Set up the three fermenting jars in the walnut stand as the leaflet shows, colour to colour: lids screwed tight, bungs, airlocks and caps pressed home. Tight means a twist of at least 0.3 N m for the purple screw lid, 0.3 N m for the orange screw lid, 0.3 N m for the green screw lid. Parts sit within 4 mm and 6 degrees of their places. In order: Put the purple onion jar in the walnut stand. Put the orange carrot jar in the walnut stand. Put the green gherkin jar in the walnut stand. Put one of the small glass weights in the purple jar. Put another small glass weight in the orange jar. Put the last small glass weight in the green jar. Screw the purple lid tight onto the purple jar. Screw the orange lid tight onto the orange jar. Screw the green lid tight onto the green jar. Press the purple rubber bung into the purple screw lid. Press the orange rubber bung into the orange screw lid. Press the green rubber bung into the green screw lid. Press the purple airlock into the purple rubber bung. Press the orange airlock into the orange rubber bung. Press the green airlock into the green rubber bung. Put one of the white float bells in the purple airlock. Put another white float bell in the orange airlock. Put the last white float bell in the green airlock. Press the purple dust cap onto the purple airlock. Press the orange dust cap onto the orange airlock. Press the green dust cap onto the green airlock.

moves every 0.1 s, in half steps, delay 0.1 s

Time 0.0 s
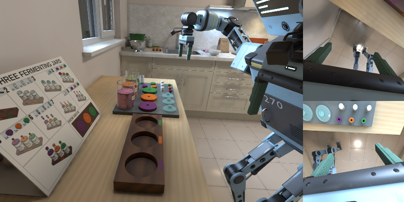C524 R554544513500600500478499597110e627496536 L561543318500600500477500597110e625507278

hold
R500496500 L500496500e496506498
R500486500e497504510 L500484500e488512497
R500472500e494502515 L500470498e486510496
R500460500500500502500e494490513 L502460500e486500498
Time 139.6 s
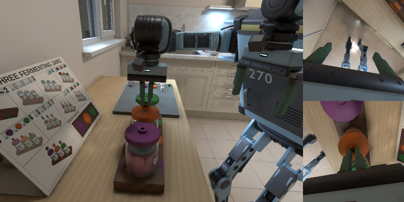C524 R498559370500600499400500504010e517516444 L566542345500600500464500593110e597487273

hold
R500500500500500500497
hold
R500502500
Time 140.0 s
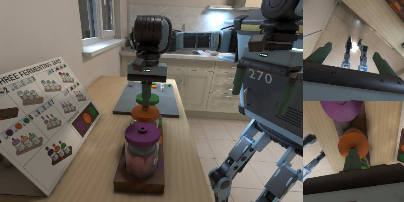C524 R498559370500600499400500504000e517516444 L566542345500600500464500593110e597487273

R500508500
R500514500
R498518500
R498524500
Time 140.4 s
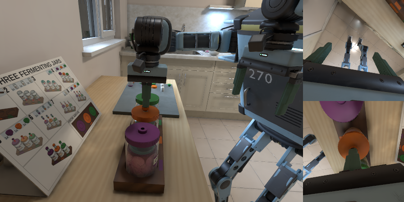C524 R498560370500600499400500504000e517517444 L567542345500600500464500593110e597487273

R498530500
R498536500
hold
hold
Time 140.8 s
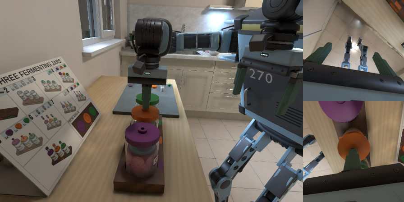C524 R498562370500600499400500504000e517518444 L567542345500600500464500593110e597487273

R500508500
R499490504
R503478521
R511470542500500500536
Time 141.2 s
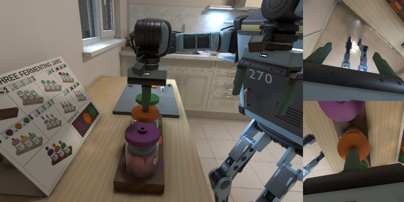C524 R498561371500600499400500504000e516517446 L566542345500600500464500593110e597487273

R518480569e497490568
R523494590e500496593
R525504602
R525510604
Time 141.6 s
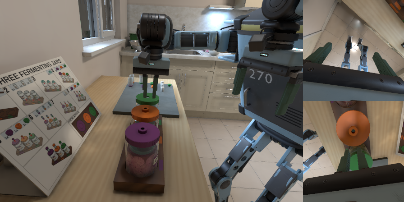C524 R502557387500600499400500504033e517516465 L566542345500600500464500593110e597488273

R525512604
R527516604
R527518604
R525520602
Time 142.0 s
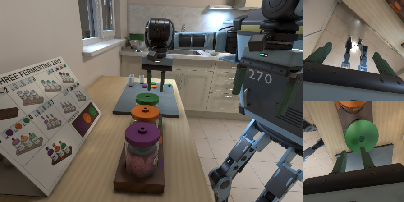C524 R508560410500600499400500504036e523519487 L566542345500600500464500593110e597487273

R525520602e554496598
R525520602e563490595
R527522602
R527524602
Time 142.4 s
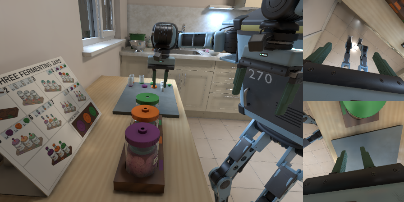C524 R513564433500600499400500504036e537517509 L566542345500600500464500593110e597487273

R525524602
R526522600
R526522600
R523524602
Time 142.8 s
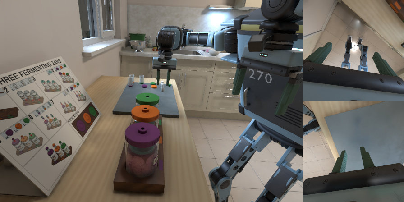C524 R519569455500600499400500504036e557513526 L566542345500600500464500593110e597487273

R525524602
R526524600
R524524600e593470528
R524526600e592474522
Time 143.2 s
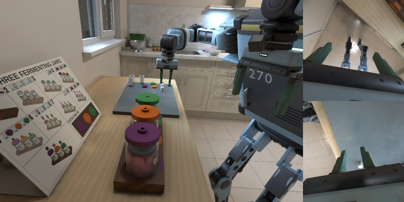C524 R525574478500600500400500504036e579506534 L566542345500600500464500593110e597487273

R524526600e581474512
R526524600e576474508
R525524602e568476503
R526526600e559480499
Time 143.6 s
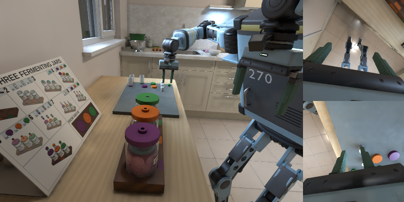C524 R531580500500600500400500504036e596500536 L566542345500600500464500593110e597487273

R524524598e549486498
R521522591e538490499
R517516575e529494498
R513510554
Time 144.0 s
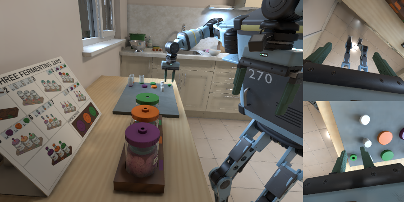C524 R536585521500600500400500504036e605498536 L566542345500600500464500593110e597487273

R507506527
hold
R500500500
hold
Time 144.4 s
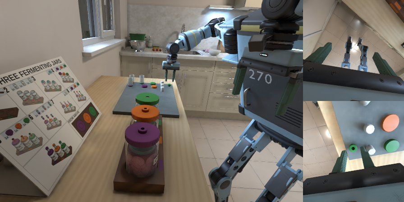C524 R537586526500600500400500504036e606498536 L566542345500600500464500593110e597487273

R500502500
R500516500
R500528500
R500532500
R500528500
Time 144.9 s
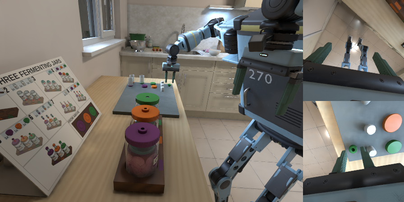C524 R537590527500600500400500504036e603498536 L566542345500600500464500593110e597487273

R500516500
R500506500
hold
R500500500500500500497
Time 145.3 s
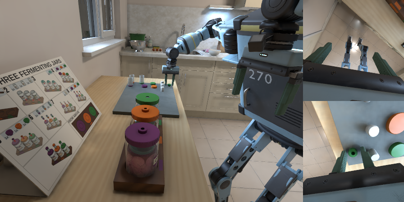C524 R537593527500600500400500504036e602499536 L566542345500600500464500593110e597487273

hold
R500500500500500500497
hold
R500500500500500500497
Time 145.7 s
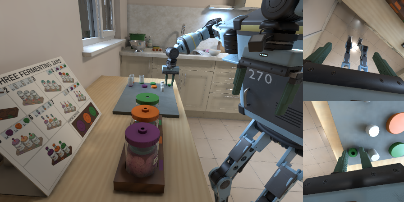C524 R537593527500600500400500504030e602499536 L566542345500600500464500593110e597487273

hold
R500500500500500500497
hold
R500500500500500500497
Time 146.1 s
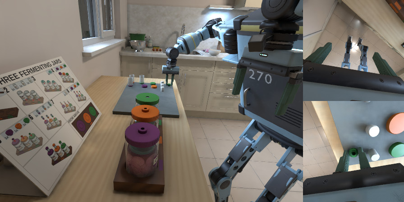C524 R537593527500600500400500504024e602499536 L566542345500600500464500593110e597487273

hold
R500500500500500500497
hold
R500500500500500500497
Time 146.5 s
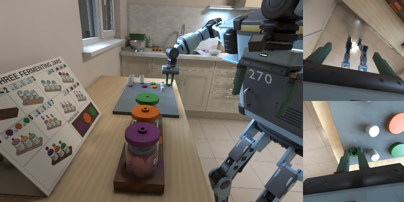C524 R537593527500600500400500504020e602499536 L566542345500600500464500593110e597487273

hold
R500500500500500500497
R500500500500500500497
R500500500500500500497
R500500500500500500497
R500500500500500500497
R500500500500500500497
R500500500500500500497
R500496500
R499480494500500500497
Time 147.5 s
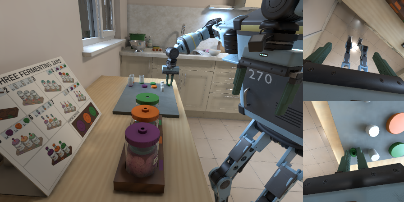C524 R537593527500600500400500504017e603499536 L566542345500600500464500593110e597487273

R496462483
R489450458e506498501
R480448433500500500497e490504501
R475452414e473506503
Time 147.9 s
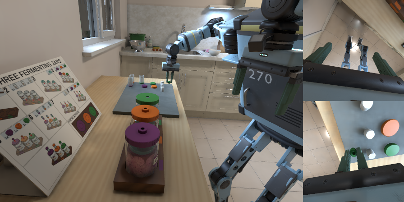C524 R535584520500600500400500504017e603498536 L566541345500600500464500593110e597487273

R474458406e459512503
R470460403
R470466401
R470468399
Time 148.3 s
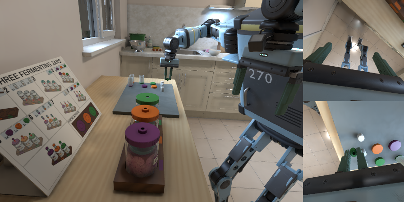C524 R529575499500600500400500504017e591501536 L566542345500600500464500593110e597487273

R470472399
R470474399
R471474398
R471474398
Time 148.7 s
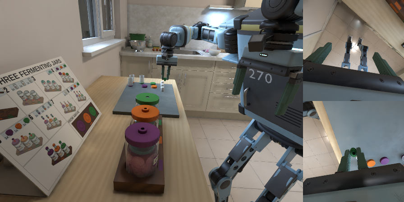C524 R522569477500600500400500504017e571508532 L566542345500600500464500593110e597487273

R471476398
R470478399
R468478399
R469480397e403520421
